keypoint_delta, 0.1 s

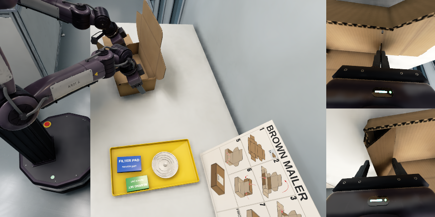R 9 693 571, 38 91 17, -34 -4 94, 66. L -73 694 788, 47 86 19, -38 0 93, 2. Base. Camera 1589, 13 83 54, 99 -16 0

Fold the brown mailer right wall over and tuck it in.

R501514495502498502497504490 L500501500501501496498501504 B500500500
